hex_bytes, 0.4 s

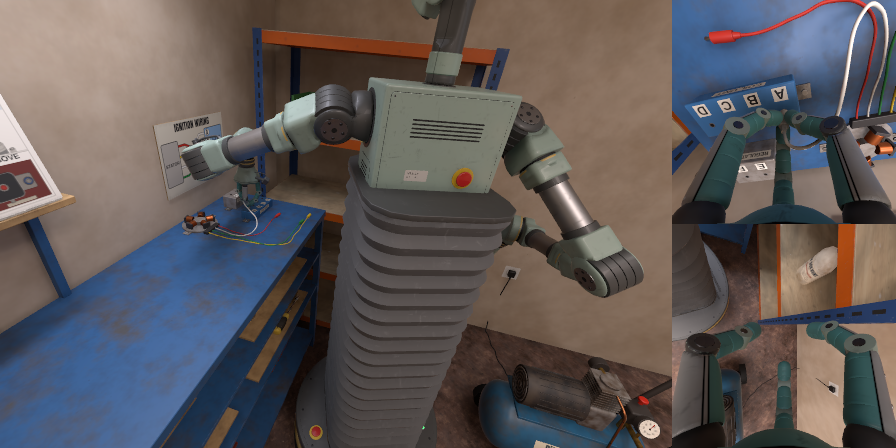R 519 590 905, -30 80 52, 68 -21 71, 59, tips 0 -38 146, 32 19 147, -32 19 147. L -293 515 1047, 0 100 1, 2 1 -100, 4, tips 0 9 145, 8 -5 145, -10 -7 146. Base. Camera 1427, 4 48 87, 100 -9 0

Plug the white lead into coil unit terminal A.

7FA8017FD8008008009488008008008008008008008008008078047E2800800800C06800800800800800800800800800800800800
